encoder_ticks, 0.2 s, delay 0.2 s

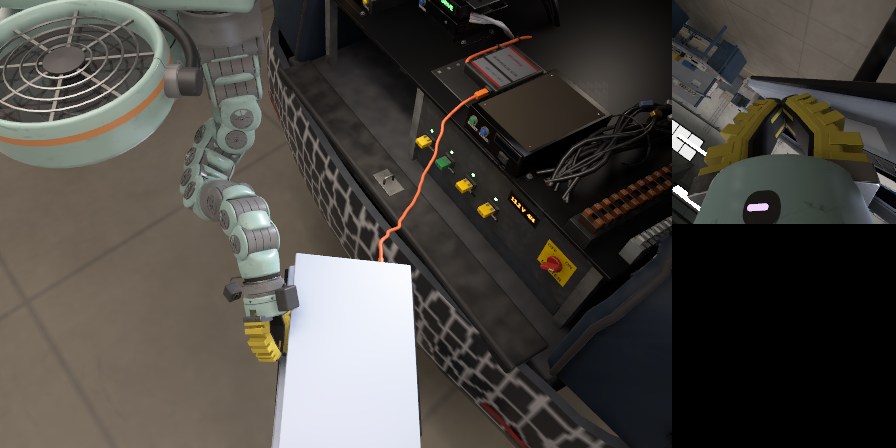R joints 72 4 23 32 31 -27 -21, 362 -443 37, 22 -78 -59, 49 61 -62, 0. Torso joints 800. Camera 481 -761 866, -4 57 -82, 100 6 0
2862,2095,2308,2415,2403,1743,1805,0,800

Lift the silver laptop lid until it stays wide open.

3032,2118,2250,2395,2694,1737,1588,0,800
